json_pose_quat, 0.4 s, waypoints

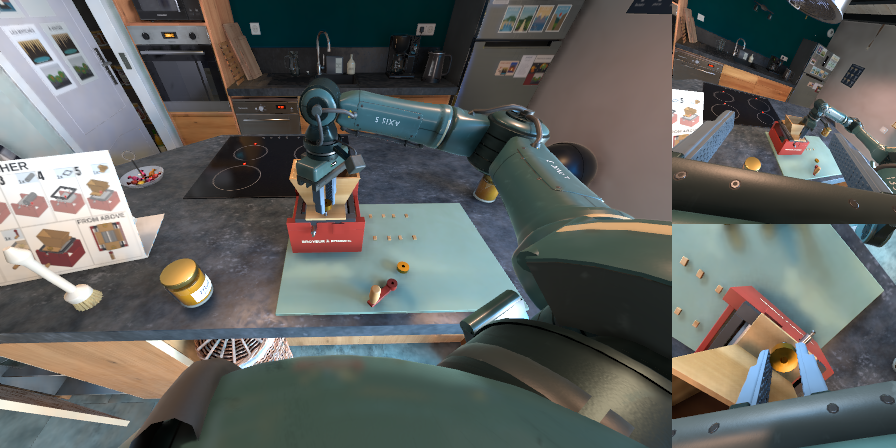R 464 -203 172, 0 0 -100, -46 89 0, 28. L 342 390 476, 58 -81 -7, -78 -58 22, 110. Base. Head -28 44. Camera 102 -38 492, 63 -34 -70, -47 -88 0
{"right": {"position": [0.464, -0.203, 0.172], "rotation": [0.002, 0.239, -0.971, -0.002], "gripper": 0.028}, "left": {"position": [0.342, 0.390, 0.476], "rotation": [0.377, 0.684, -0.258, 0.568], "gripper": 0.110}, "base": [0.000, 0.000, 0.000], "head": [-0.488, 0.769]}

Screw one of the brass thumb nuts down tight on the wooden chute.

{"right": {"position": [0.464, -0.203, 0.162], "rotation": [0.000, 0.235, -0.972, -0.003], "gripper": 0.017}}
